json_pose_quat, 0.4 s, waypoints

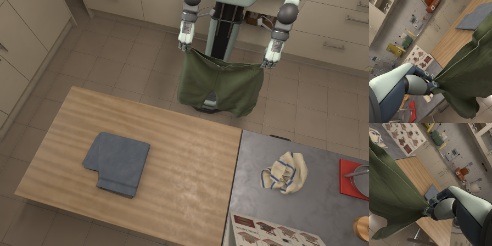R 533 -143 391, -1 0 -100, 100 -1 -1, 0, tips 13 32 105, 18 43 106, 3 41 106, -11 38 102. L 537 183 393, 0 0 -100, -100 0 0, 0, tips 17 -38 104, 19 -46 107, 4 -32 101, -10 -38 102. Base. Camera 1171 -28 1142, -37 -6 -93, -23 97 3
{"right": {"position": [0.533, -0.143, 0.391], "rotation": [0.002, -0.709, -0.705, 0.005], "gripper": 0.000, "thumb": [0.013, 0.032, 0.105], "index": [0.018, 0.043, 0.106], "middle": [0.003, 0.041, 0.106], "ring": [-0.011, 0.038, 0.102]}, "left": {"position": [0.537, 0.183, 0.393], "rotation": [0.000, -0.706, 0.708, 0.000], "gripper": 0.000, "thumb": [0.017, -0.038, 0.104], "index": [0.019, -0.046, 0.107], "middle": [0.004, -0.032, 0.101], "ring": [-0.010, -0.038, 0.102]}, "base": [0.000, 0.000, 0.000]}

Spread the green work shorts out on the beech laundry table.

{"right": {"position": [0.538, -0.147, 0.381], "thumb": [0.020, 0.076, 0.074], "index": [0.014, 0.016, 0.090], "middle": [0.005, 0.025, 0.096], "ring": [-0.011, 0.039, 0.103]}, "left": {"position": [0.542, 0.187, 0.383], "rotation": [0.001, -0.706, 0.708, 0.000], "thumb": [0.020, -0.076, 0.075], "index": [0.014, -0.014, 0.088], "middle": [0.005, -0.027, 0.098], "ring": [-0.010, -0.039, 0.102]}}
